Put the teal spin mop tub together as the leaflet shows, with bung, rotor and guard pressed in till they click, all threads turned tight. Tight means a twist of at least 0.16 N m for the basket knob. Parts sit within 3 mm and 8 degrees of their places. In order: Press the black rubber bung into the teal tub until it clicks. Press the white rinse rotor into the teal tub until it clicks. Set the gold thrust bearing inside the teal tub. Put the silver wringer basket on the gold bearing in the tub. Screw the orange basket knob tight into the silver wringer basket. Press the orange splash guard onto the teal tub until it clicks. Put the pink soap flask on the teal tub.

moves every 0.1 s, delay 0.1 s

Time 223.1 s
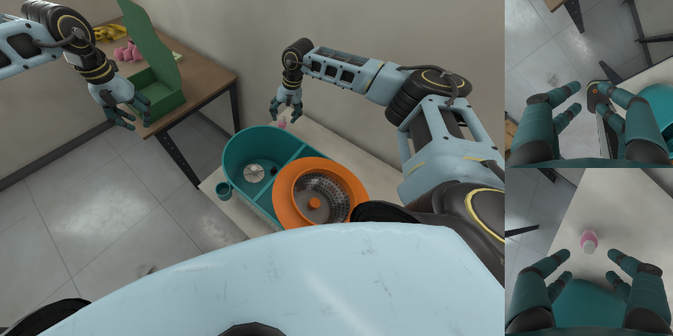C563 R533621373500600500598500483051t519466631i519534631m481534631r481466631e586557317 L420591337500600501596500529022t519519631i519481631m481481631r481519631e396529263

R500526499
R501528498
R500526498
R500521498
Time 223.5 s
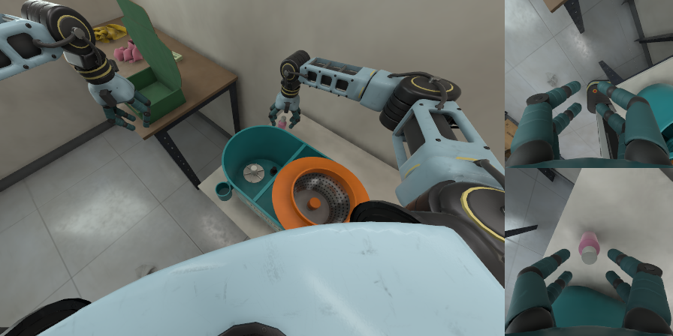C563 R533630373500600500598500483051t519466631i519534631m481534631r481466631e584560317 L420591337500600500596500529022t519519631i519481631m481481631r481519631e396529263

R500514499500500500500
R500507499
hold
hold
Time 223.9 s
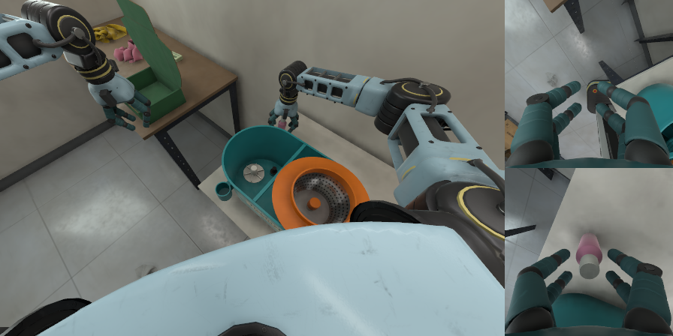C563 R533636373500600500598500483051t519466631i519534631m481534631r481466631e583563317 L420591337500600501596500529022t519519631i519481631m481481631r481519631e396529263

hold
Rt500512500i500488500m500488500r500512500
hold
Rt500513500i500487500m500488500r500512500
Rt500506500i500494500m500495500r500505500
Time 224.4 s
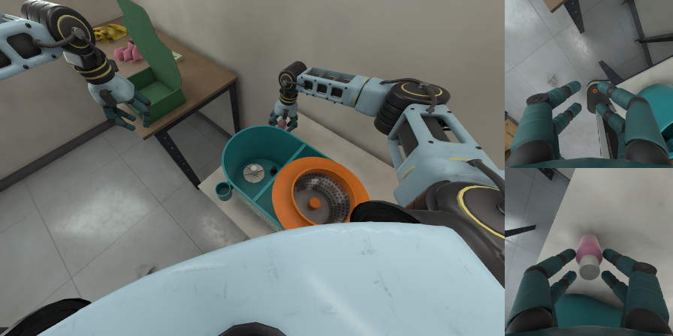C563 R533636373500600500598500483033t519476632i519525632m481525631r481475631e583563317 L420591337500600500596500529022t519519631i519481631m481481631r481519631e396529263

Rt500501499i500499499m500495500r500505500
Rt500508497i500487496m500491497r500510497
Rt500521491i500468485m500472487r500528487
Rt500531485i500454473m500461475r500540475
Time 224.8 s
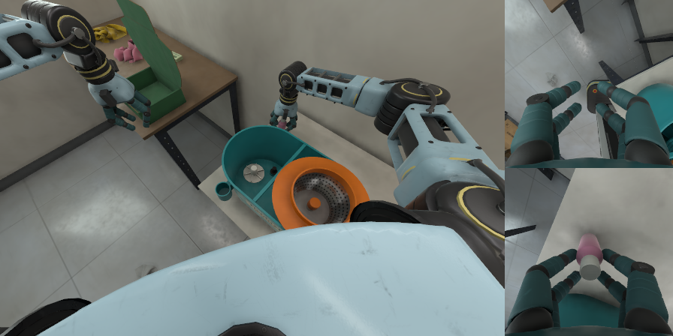C563 R533636373500600500598500483030t519478631i519524631m481517630r481483630e583563317 L420591337500600500596500529022t519519631i519481631m481481631r481519631e396529263

Rt500531484i500454471m500467477
Rt499529486i500456475m500478486r500522485
Rt499527488i500459478m500481489r500519488
Rt500525489i500461479m500483490r500517489
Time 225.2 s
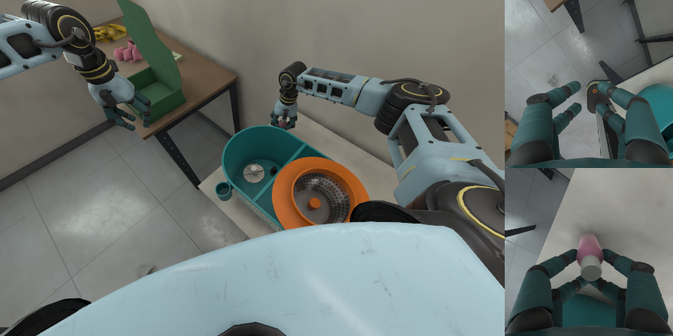C563 R533636373500600500598500483027t519480630i519523631m481505625r481495625e583563317 L420591337500600500596500529022t519519631i519481631m481481631r481519631e396529263

Rt500524490i500462481m500484491r500516491
Rt500523491i500464482m500485492r500515492
R500498499t500522492i500465484m500486493r500514493
R500491498i500466484m500487493r500513493
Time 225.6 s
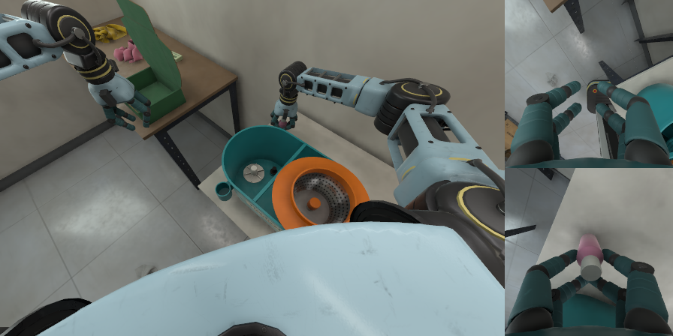C563 R533636373500600500598500483027t518480630i519523631m481505625r481495626e583563317 L420591337500600500596500529022t519519631i519481631m481481631r481519631e396529263

R500480498t500521492i500467485m500488493
R499463497500501500500t500520493i500468486m500489494r500511494
R497448494t500519493i500470487m500491495r500510495
R494437490500502500500t500518494i500471488m500491496r500509496
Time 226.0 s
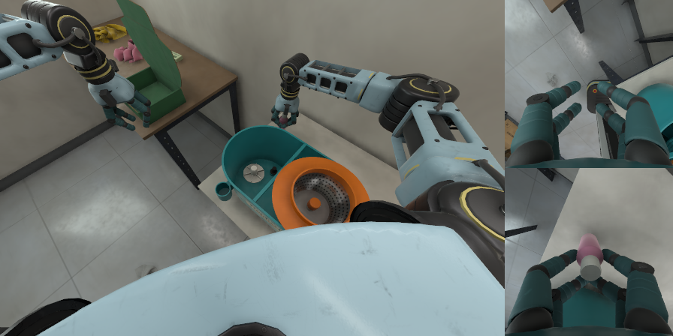C563 R533628373500600500598500482028t519479631i519523631m481506626r481495626e584561317 L420591337500600500596500529022t519519631i519481631m481481631r481519631e396529263

R492433486m500492496r500508496
R488434480500502499500t500517494i500472489m500493496e503473501
R485436475i500473489m500493496r500507496e501475501
R480441468499502500500t500516495i499474490m500494497r500506497
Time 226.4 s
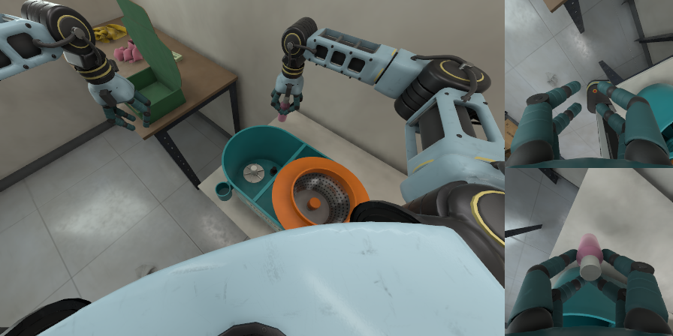C563 R530606368500600501598500480028t519479631i519523631m481506626r481494626e588553317 L420591337500600500596500529022t519519631i519481631m481481631r481519631e396529263

R476447462499502500500
R472455455499502500500i499474490
R469463449499502500500m500495498
R466472445499502500500t500515495i499475491r500505498
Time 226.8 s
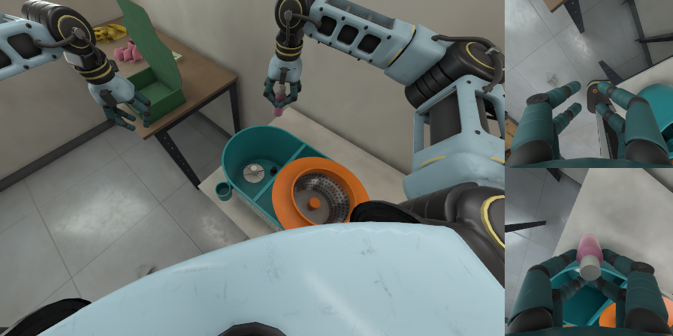C563 R522588355500600501597500478028t519479631i519523631m481506626r481494626e588546317 L420591337500600500596500529022t519519631i519481631m481481631r481519631e396529263

R464479443499502500500
R464487441499502499500i499476491m500496498r500504498
R463492439499502500500i499476491
R462497439499502500500t500514496i499477492r500504498
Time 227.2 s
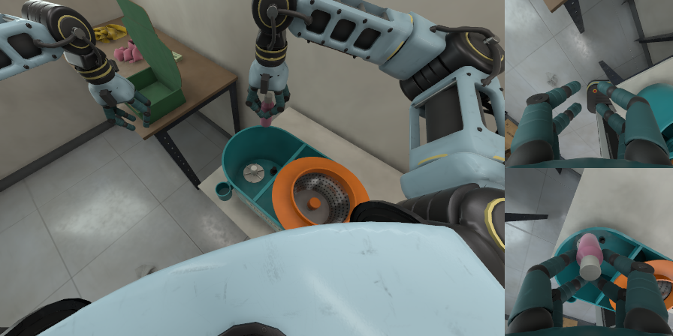C563 R510581336500600501597500475028t519479631i519523631m481506626r481494627e584543318 L420591337500600500596500529022t519519631i519481631m481481631r481519631e396529263

R462499439i499477492e468493509
R463501439498502500500e463491508
R463503439e458492507
R463505438499502500500i499478493m500498499r500503499
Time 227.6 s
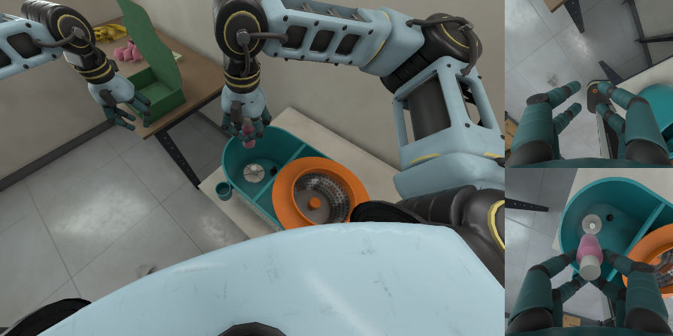C563 R497581315501600501596500473028t519479631i519523631m481506626r481494627e573540321 L420591337500600500596500529022t519519631i519481631m481481631r481519631e397529263

R463507439t500513496i499479493r500502499
R467510444499502501500i499479493m500499499r500501499
R471513451t500512496i499480493
R480515465t500511497i499480494m500499500r500500499
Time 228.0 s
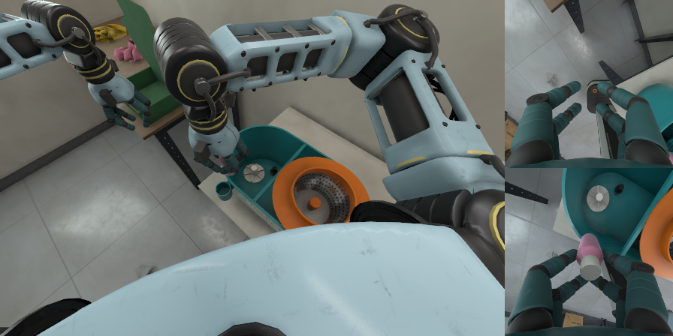C562 R485584295501600501596499471028t519479631i519524631m481507626r481493627e557538323 L420591337500600500596500529022t519519631i519481631m481481631r481519631e397529263

R488514477499501501500t500512496i499480493r500501499
R495509488t500513496i499478492m500497499r500503499
Ri499478492
R500501498i499478492
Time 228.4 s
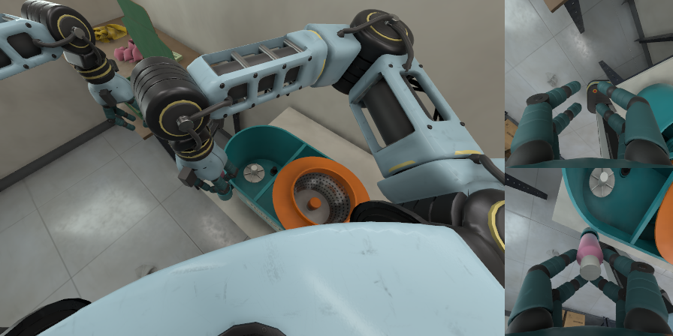C562 R481588288501600500595499470028t519479631i519524631m481507627r481493626e548539322 L420591337500600500596500529022t519519631i519481631m481481631r481519631e397529263

Ri498478493m500498499
R501500499i498479493r500502499
Rt500512496i498479493
R502502499i498480493m500499499r500501499
R502505500499500500500i498480493
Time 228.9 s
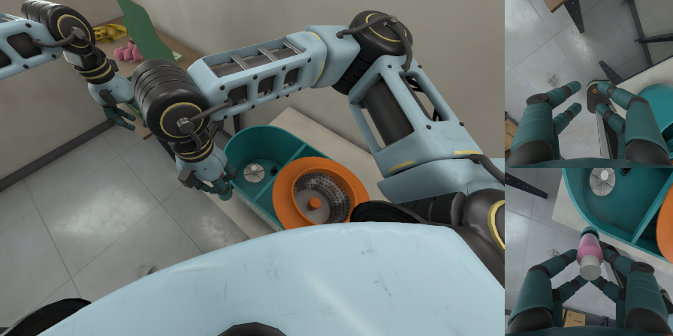C562 R480589288500600500595500470028t519479631i519524631m481507627r481493627e548539322 L420591337500600501596500529022t519519631i519481631m481481631r481519631e397529263

R503507500i498480493
R502507500i498479492m500498499r500502499
R502509500t500513496i498477492m500497499r500504499
R501513500t500514495i498476491m500496498r500504498
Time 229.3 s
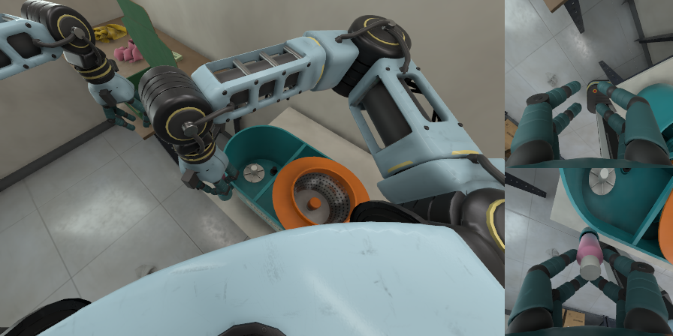C562 R481591288500600499595499470028t519479631i519524631m481507626r481493626e549541322 L420591337500600501596500529022t519519631i519481631m481481631r481519631e397529263

R501516499i498476491
R501518499i498477492
R501518499t500514496i498477492r500503499
R501518499i498476492
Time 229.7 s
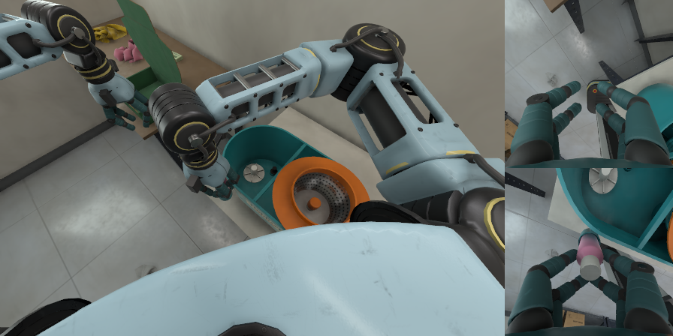C562 R481597288501600499595499470028t519479631i519524631m481507626r481494626e549543323 L420591337500600501596500529022t519519631i519481631m481481631r481519631e397529263

R501516499i498476492
R502512499i498477492
Rt500513496i498478492m500497499r500503499
R501502499i498479493m500498500r500502500
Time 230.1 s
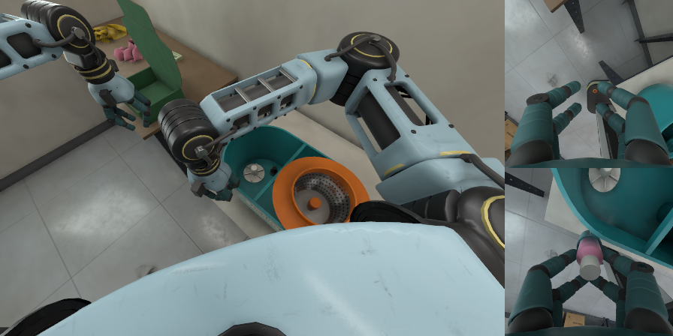C562 R481602288500600499595499470028t519479631i519523632m481507626r481494626e549546323 L420591337500600501596500529022t519519631i519481631m481481631r481519631e397529263

Rt500512496i498480493m500499500r500501500
Ri498480493m500499500
Rt500511497i498481494m500501500r500499500
Rt500510497i497482494
R501501500t500508498i498487496
Rt500503499i499495499
Rt500499500i500501500
Rt500497500i500503500m500503500r500497500
Rt500495500i500505500m500505501r500495501
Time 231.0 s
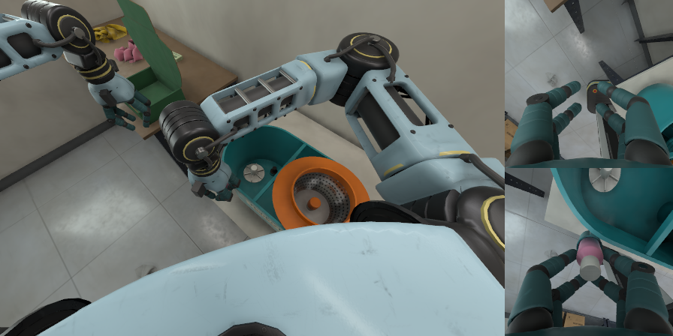C562 R481602288500600499595499470031t519478631i519525632m481508627r481492627e549546323 L420591337500600501596500529022t519519631i519481631m481481631r481519631e397529264

R501500499t500488500i500511500m500518503r500481503
Rt500491499i500508499m500519503r500481503
Rt500495500i500503500m500517503r500483503
Rr500490502
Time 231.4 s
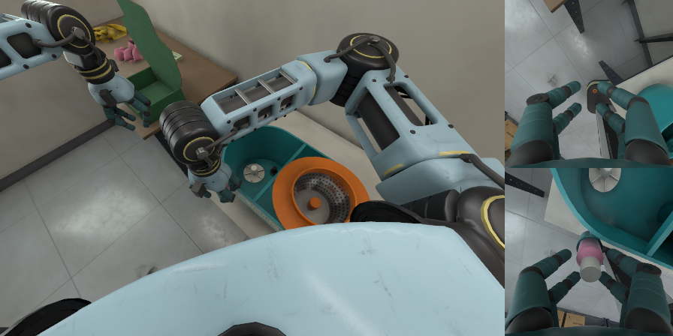C562 R481603288500600499595499470050t519468631i519534631m481523630r481477630e549546323 L420591337500600500596500529022t519519631i519481631m481481631r481519631e397529263

Rt500501500i500498500m500505501r500494501
Rm500503501
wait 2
Rr500499500
hold
R502500500
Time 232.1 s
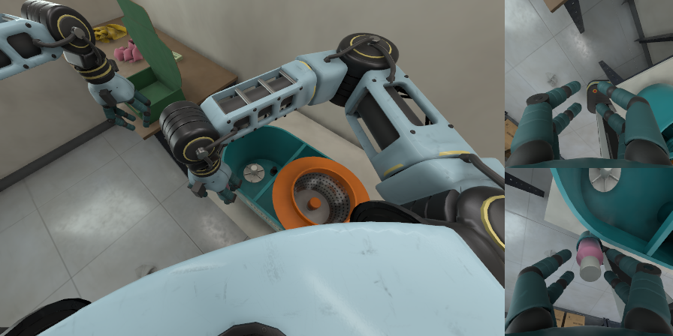C562 R481603288500600499595499470047t519468631i519532631m481531631r481469631e549546323 L420591337500600501596500529022t519519631i519481631m481481631r481519631e397529263

hold
hold
hold
hold
R501493499
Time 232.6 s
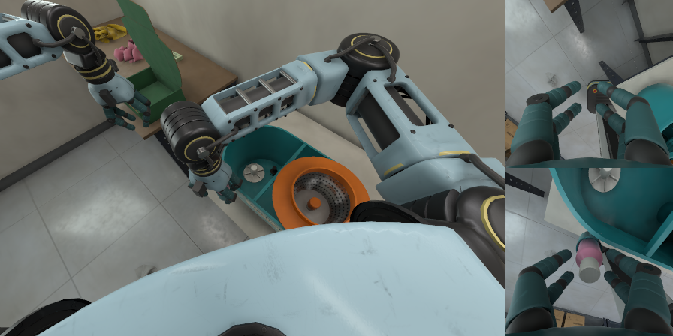C562 R481603288500600499595499470047t519468631i519532631m481531631r481469631e549546323 L420591337500600501596500529022t519519631i519481631m481481631r481519631e397529263

R501485499
R499472497
R498460495
R494454492
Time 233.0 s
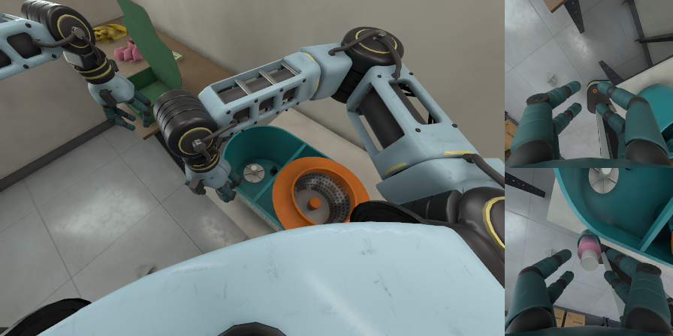C562 R481596288500600499595500470047t519468631i519532631m481531631r481469631e549544323 L420591337500600500596500529022t519519631i519481631m481481631r481519631e397529263

R491454489
R487460484
R484467481
R481476478
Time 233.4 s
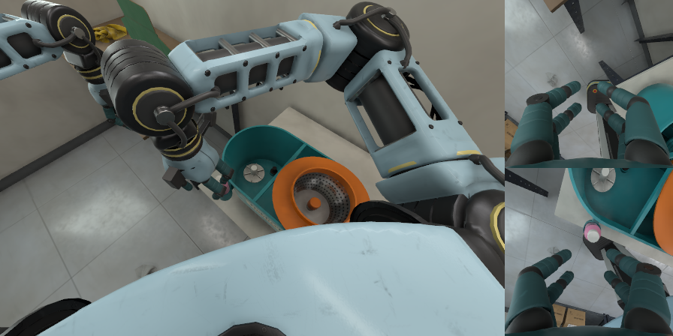C562 R477581284500600499595499470047t519468631i519532631m481531631r481469631e545537321 L420591337500600500596500529022t519519631i519481631m481481631r481519631e397529263

R480484476
R483491479
R488495485
R494498491
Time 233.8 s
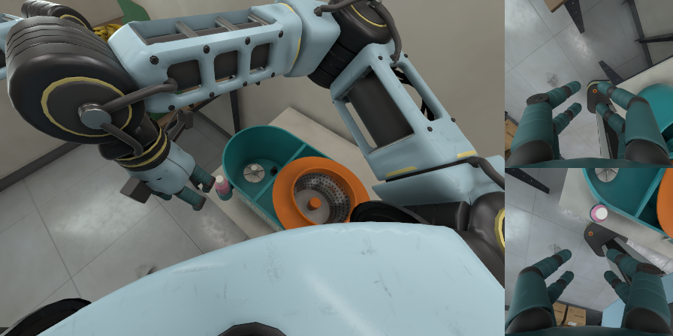C562 R471576277501600499595499470047t519468631i519532631m481531631r481469631e535532317 L420591337500600500596500529022t519519631i519481631m481481631r481519631e397529264

hold
hold
hold
hold
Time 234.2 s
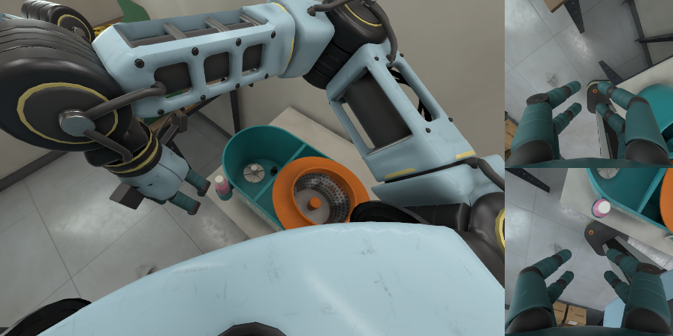C562 R469576275500600499595499470047t519468631i519532631m481531631r481469631e533532316 L420591337500600501596500529022t519519631i519481631m481481631r481519631e397529263

hold
hold
hold
hold
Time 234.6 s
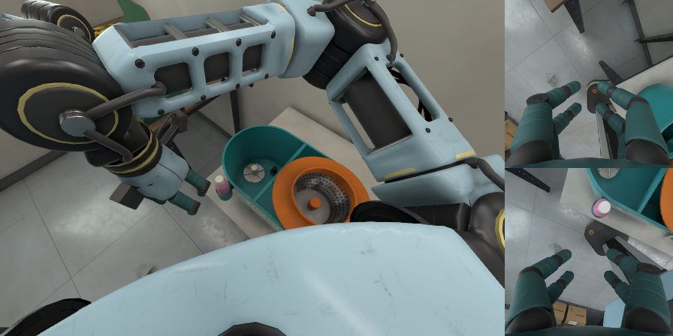C562 R469576275500600499595499470047t519468631i519532631m481531631r481469631e533532316 L420591337500600501596500529022t519519631i519481631m481481631r481519631e397529264

hold
hold
hold
hold
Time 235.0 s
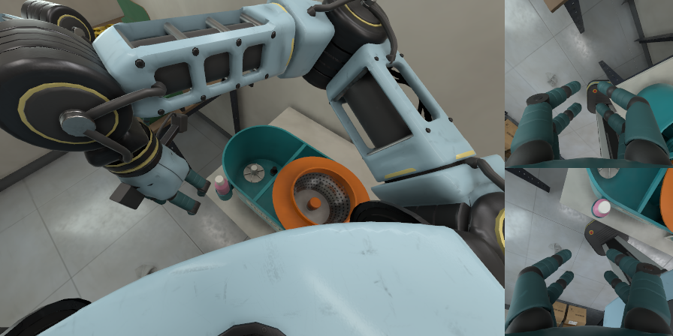C562 R469576275500600499595499470047t519468631i519532631m481531631r481469631e533532316 L420591337500600501596500529022t519519631i519481631m481481631r481519631e397529263

done
